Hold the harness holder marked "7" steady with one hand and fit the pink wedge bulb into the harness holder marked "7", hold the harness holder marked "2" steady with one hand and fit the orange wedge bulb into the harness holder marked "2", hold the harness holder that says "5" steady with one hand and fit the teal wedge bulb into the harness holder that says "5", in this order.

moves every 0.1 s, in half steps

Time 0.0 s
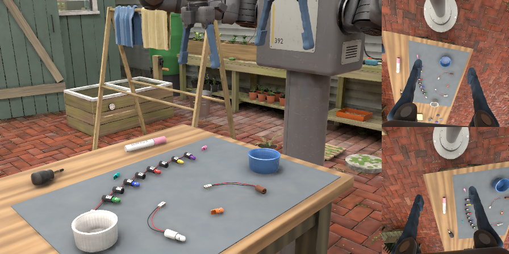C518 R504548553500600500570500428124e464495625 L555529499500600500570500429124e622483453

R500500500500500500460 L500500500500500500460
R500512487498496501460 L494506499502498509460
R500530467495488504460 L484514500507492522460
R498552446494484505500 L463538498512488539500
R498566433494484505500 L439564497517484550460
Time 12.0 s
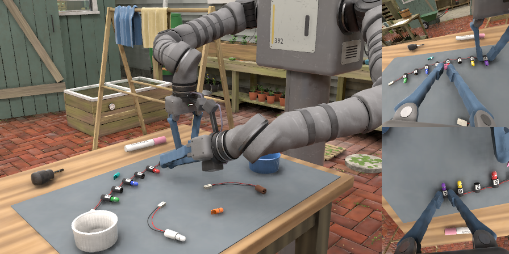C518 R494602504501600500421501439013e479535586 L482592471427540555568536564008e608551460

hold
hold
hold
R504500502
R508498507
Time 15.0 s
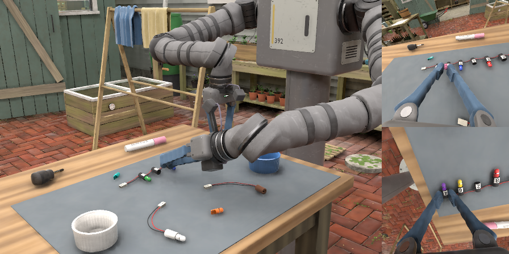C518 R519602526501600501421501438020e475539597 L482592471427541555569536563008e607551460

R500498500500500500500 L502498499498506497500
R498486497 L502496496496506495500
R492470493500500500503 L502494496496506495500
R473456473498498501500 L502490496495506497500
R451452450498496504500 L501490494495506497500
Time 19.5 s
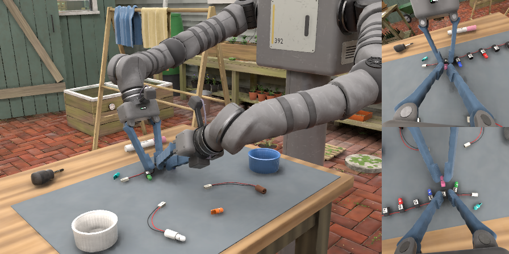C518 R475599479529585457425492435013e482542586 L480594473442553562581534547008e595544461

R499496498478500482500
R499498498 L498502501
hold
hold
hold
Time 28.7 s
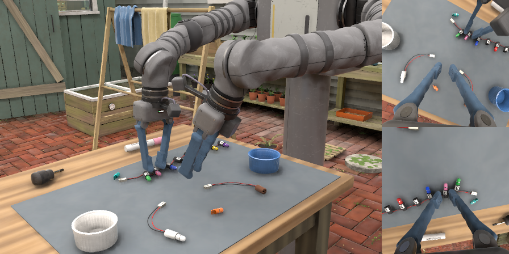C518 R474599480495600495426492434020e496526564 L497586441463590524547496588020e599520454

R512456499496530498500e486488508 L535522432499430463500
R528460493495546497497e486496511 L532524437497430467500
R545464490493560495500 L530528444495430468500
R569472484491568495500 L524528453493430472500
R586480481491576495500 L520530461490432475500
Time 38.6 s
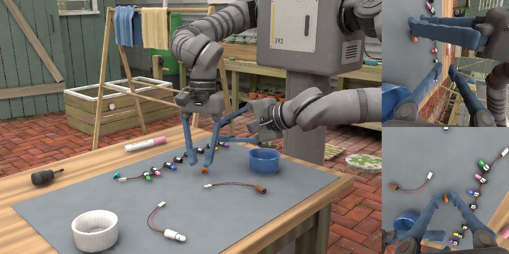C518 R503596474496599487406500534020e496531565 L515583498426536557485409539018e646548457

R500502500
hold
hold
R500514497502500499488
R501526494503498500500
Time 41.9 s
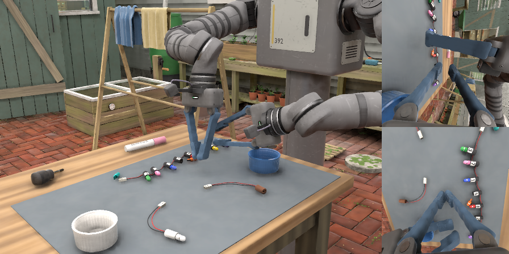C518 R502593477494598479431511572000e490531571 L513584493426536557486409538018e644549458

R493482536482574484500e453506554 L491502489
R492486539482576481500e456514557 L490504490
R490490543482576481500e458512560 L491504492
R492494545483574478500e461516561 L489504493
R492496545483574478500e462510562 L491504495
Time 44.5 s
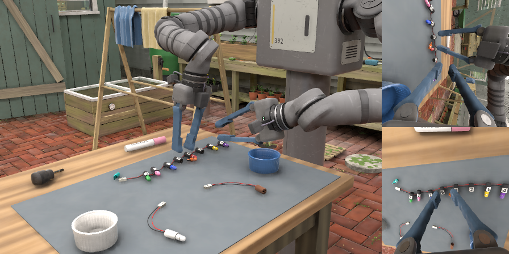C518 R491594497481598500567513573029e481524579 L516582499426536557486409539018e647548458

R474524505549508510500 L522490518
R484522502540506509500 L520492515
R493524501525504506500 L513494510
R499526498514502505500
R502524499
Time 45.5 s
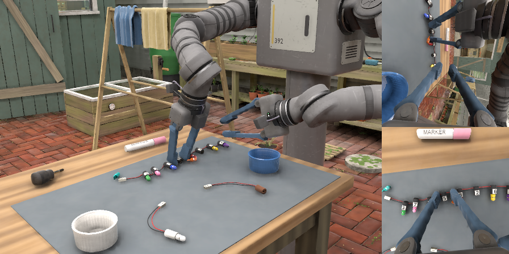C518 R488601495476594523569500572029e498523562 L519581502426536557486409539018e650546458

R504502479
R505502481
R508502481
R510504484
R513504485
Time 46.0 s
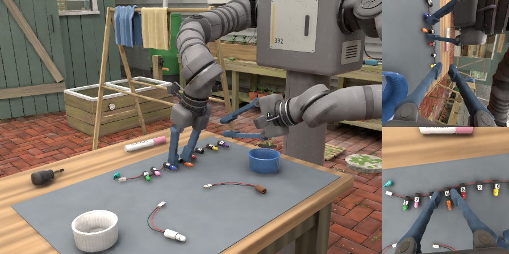C518 R489601492476594523570500572029e502523559 L519581502426536557486409539018e650546458

R515502486
R511500491
R506494495
R502480499
R498468501
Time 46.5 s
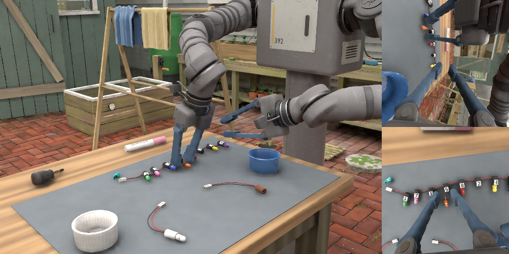C518 R491600491476594523569500572029e504523557 L520581502426536557486409539018e650546458

R497470502
R498482501
hold
hold
hold
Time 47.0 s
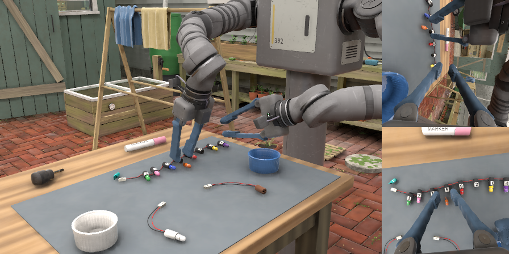C518 R490596491476594523569500572029e503520558 L519581502426536557486409539018e650546458

hold
hold
hold
hold
hold
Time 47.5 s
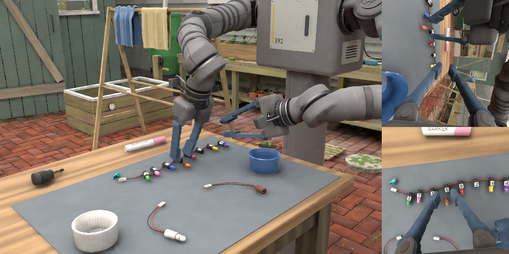C518 R490596491476594523569500572029e503520558 L519581502426536557486409539018e650546458

hold
hold
hold
hold
hold
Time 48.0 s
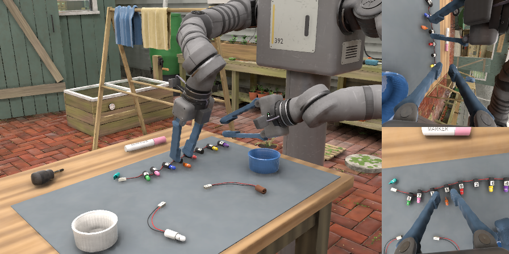C518 R490596491476594523569500572029e503520558 L519581502426536557486409539018e650546458

hold
hold
hold
hold
R503504495492498493485
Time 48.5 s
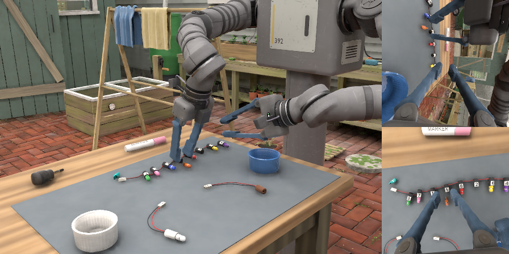C518 R490596491476594523569500572029e503520558 L519581502426536557486409539018e650546458

R507508489487494487500
R509512485482492481500
R510514487482492481500
R507518489486494485500
R503520495
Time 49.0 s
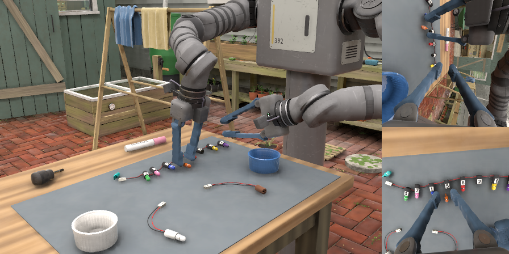C518 R492599488486598512566500575029e497523563 L519581502426536557486409539018e650546458

R502520499
R500514500
R495508504
R489502509
R486502511
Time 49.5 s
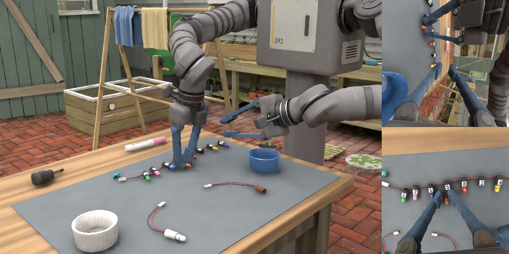C518 R491601489487598511566500576014e496525564 L519581502426536557486409539018e650546458

R486500511500500500493
R492502509
hold
R500502503
hold
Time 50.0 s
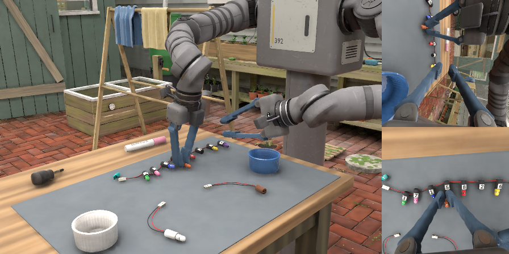C518 R490602490487598511566500576004e494525566 L519581502426536557486409539018e650546458

R500502500
hold
R500502500
hold
hold
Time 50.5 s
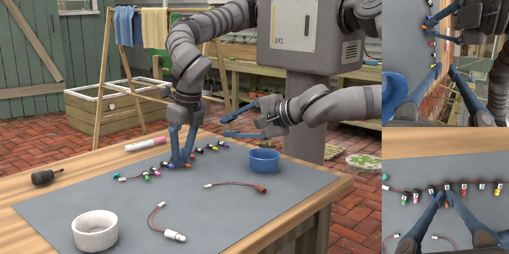C518 R490602490487598511566500576004e494525566 L519581502426536557486409539018e650546458

hold
hold
hold
hold
hold
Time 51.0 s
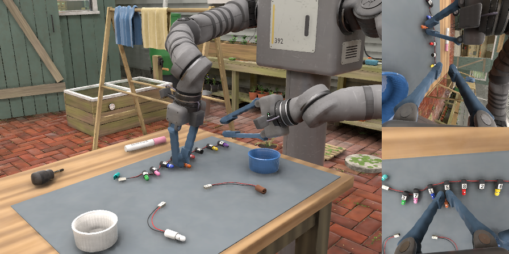C518 R490602490487598511566500576004e494525566 L519581502426536557486409539018e650546458

hold
hold
hold
hold
hold
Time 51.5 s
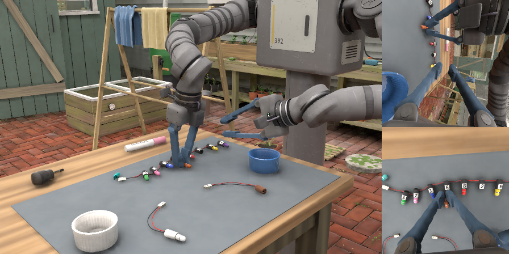C518 R490602490487598511566500576004e494525566 L519581502426536557486409539018e650546458

hold
hold
hold
hold
hold
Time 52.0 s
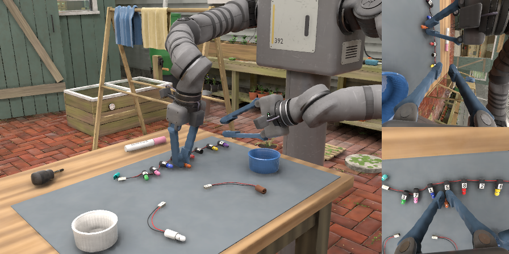C518 R490602490487598511566500575004e494525566 L519581502426536557486409539018e650546458

hold
hold
hold
hold
hold
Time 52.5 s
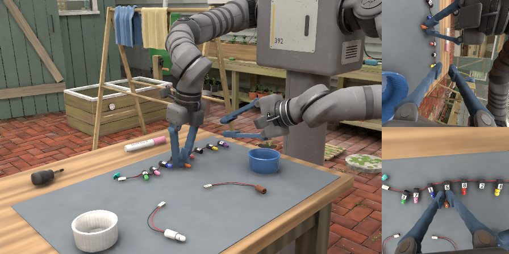C518 R490602490487598511566500576004e494525566 L519581502426536557486409539018e650546458

hold
hold
hold
hold
hold
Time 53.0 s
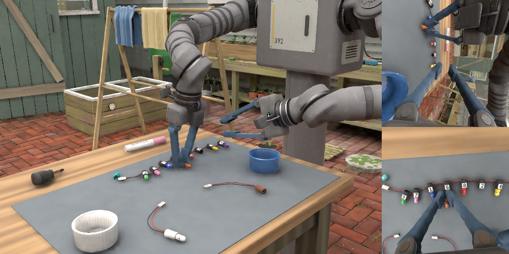C518 R490602490487598511566500576004e494525566 L519581502426536557486409539018e650546458

hold
hold
hold
hold
hold
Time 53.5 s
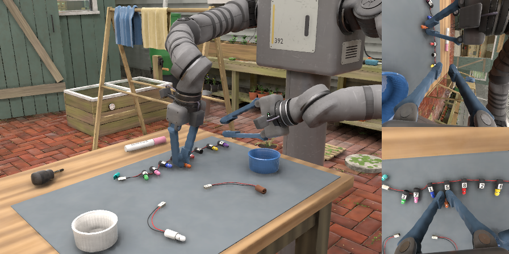C518 R490602490487598511566500576004e494525566 L519581502426536557486409539018e650546458

hold
hold
hold
hold
hold
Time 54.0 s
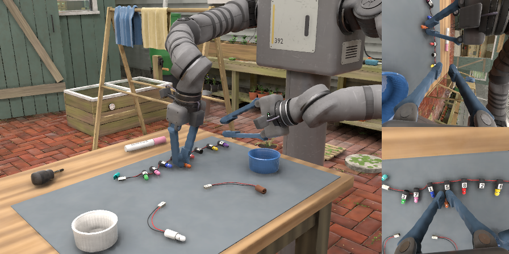C518 R490602490487598511566500576004e494525566 L519581502426536557486409539018e650546458

hold
hold
hold
R500498497
hold
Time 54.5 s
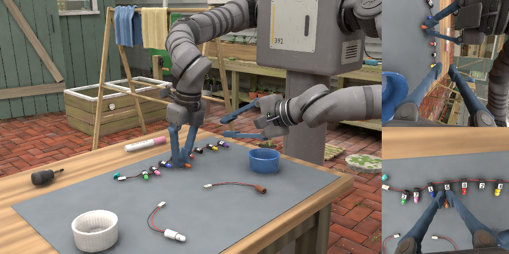C518 R490602490487598511566500575004e494525566 L519581502426536557486409539018e650546458

R503498498
R503500498
R503500498500502500495
hold
R502498499
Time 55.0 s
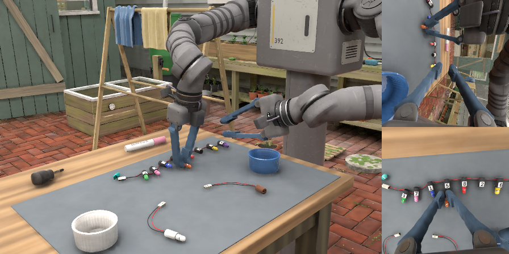C518 R490602490487598511566500575000e495525565 L519581502426536557486409539018e650546458

R502488499 L498500497497504505500
R501476502497500500500 L493500495491508512500
R502454503490500503500 L485502487488514520500
R504440512478502507500 L474502480484516522500
R511434527467504510500 L462502471483518526500
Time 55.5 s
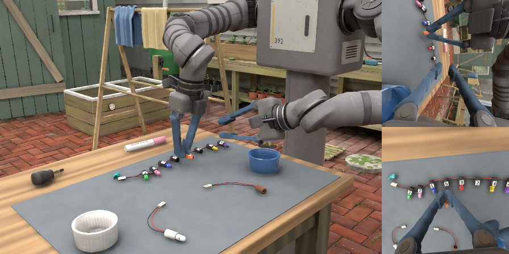C518 R491594491484599504566507574001e490522568 L517581499427532560498411546018e648550458

R518438542459506512500 L453504469482518529500
R523448553455506510500 L449506474482518529500
R526462553453506511500e430508608 L450508481484516528500
R523476543458506508500e447512592 L454508496486514524500
R517486528462504507500 L461508505489512521500
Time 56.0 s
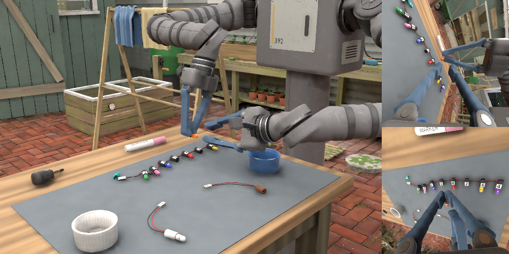C518 R495585500476593474568536564001e474522590 L507583495429526566521419555018e637557461

R510494515 L473506508
L487502505496504508500
R503500500496500501500
L500500500
R500500500
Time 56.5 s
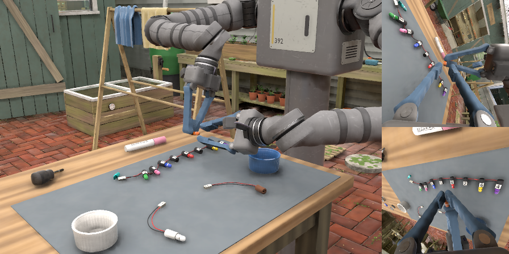C518 R496585501474591467568541561001e472524595 L505583496430524567526421556018e633560462

hold
hold
L492504506
L486506511501502502500
L480508516
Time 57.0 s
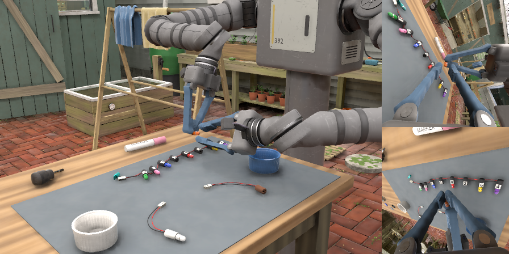C518 R496585501474591467568541561001e471524595 L503584497430523567527421555018e632560462

L480506516
hold
L492502506500500500482
hold
hold
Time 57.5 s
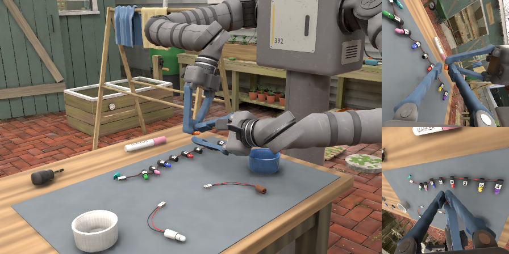C518 R496585501474591467568541561001e471524595 L501585499430523568527421555018e629562463

hold
hold
hold
R500500500500500500516
hold
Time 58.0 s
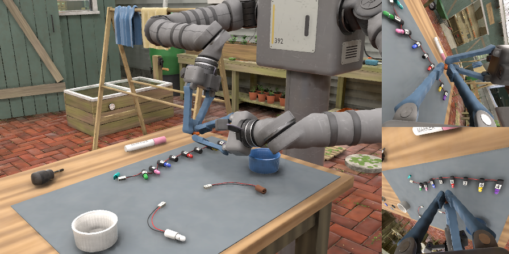C518 R496585501474591467568541561001e471524595 L501585499430523568527421555008e629562463

hold
hold
hold
hold
R498502501
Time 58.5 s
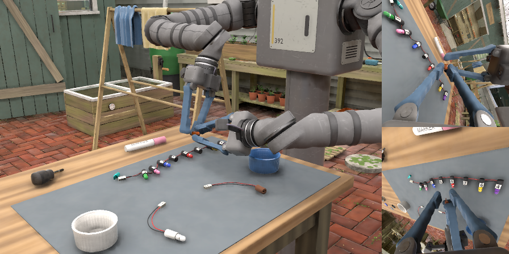C518 R496585501474591467568541561022e471524595 L501585499430523568527421555008e629562463

R489504511 L503498498
R479506519 L506498495498500501500
R477508523505502496500 L508498494489504506500
R483508521509502493500 L509500495477508513500
R492510519511502489500 L509504498465514520500
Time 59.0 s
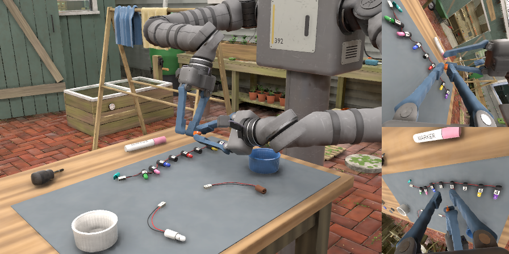C518 R493586505476592470569538562022e470525599 L502584498431525568532427560008e630561462

R499510518515504486500 L510506500454518526500
R509512518516504485500 L514510505447524529500
R514516517519504485500 L515514506443526532500
R520518520519504485500 L517516512442530533500
R523520520520504484500 L515518513442532533500
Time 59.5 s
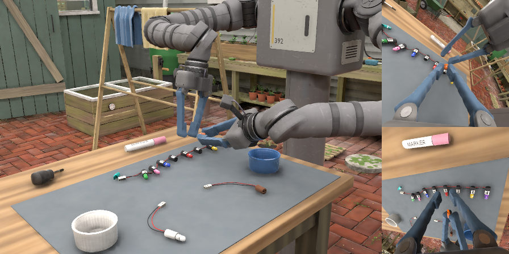C518 R495589509485597481574523563022e471525598 L505587499436537567556462574008e630558461

R526522517519504482500 L515518513442534533500
R524524514519504482500 L515516513443536532500
R520524512519504485500 L511514511448536531500
R516522510517502486500 L509510508453534527500
R513520507516502488500 L505508506460530524500
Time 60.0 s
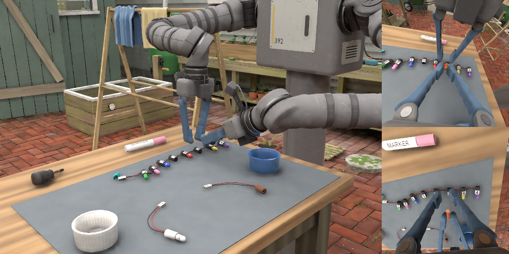C518 R499594511496600495577507564022e473526593 L508590502443549566577504564008e629554459

R509518505514502489500 L504504505466526519500
R505512503 L502502503479518512500
hold
R500502500
L499500498498500501500
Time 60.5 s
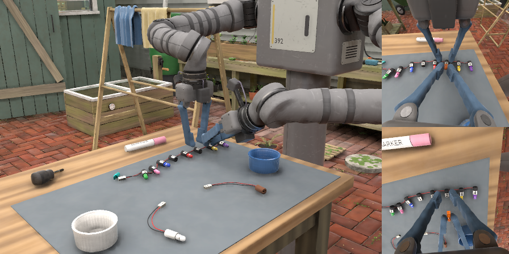C518 R500596512500600500578500563022e474527591 L508590502446553565582517554008e627553458

hold
hold
hold
R501510504500506500500
R503522510502510499500
R503532510502510499500
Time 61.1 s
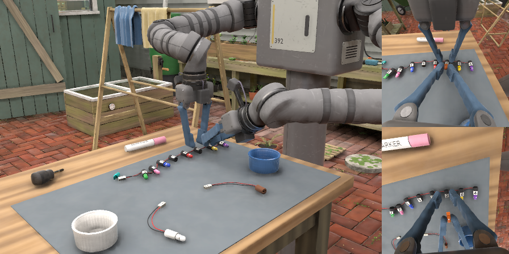C518 R500597512500600500579500561022e474528592 L508590502446553565582517555008e627553458

R502532506
R501526502
R500518500500500500478
R500512500
hold
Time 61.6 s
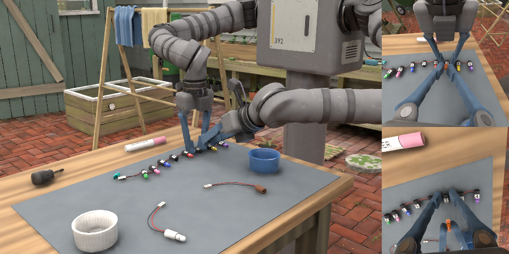C518 R501602513500600500581500559022e474531592 L508590502446553565582517555008e627553458

hold
hold
hold
hold
R501498502 L500506503500502500500
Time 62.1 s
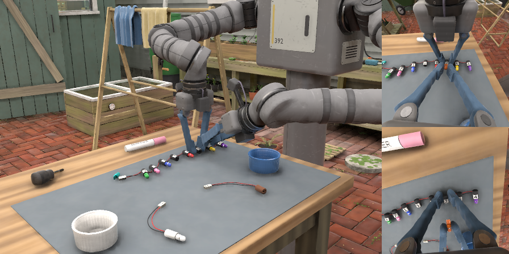C518 R500602513500600500581500559013e474531592 L508590502446553565582517555008e627553458

R500496500497500500500 L498510507500506500500
R502494499487500490500 L496514511
R502492499472500481500 L493514513500506500500
R503492498458500469500 L493512513500504500500
R502490499448500462500 L493512513
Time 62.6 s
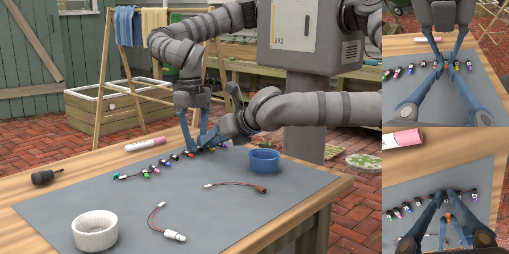C518 R501601513508599489580500559013e472536600 L507592504448553567584517552008e625554459

R500492497444502460500 L494510512500502500500
R499490498445502462500 L495508509500502500500
R499492498453502469500 L495506507
R499494498463500476500 L497506505
R499496498478500484500
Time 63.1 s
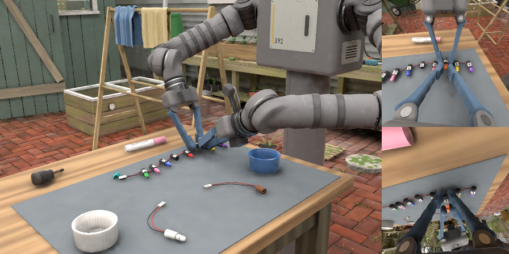C518 R501599513531584456581501559013e472552624 L506594506449553567584517551008e623555459

hold
hold
hold
hold
R501500502500498490500 L503494495498496501500
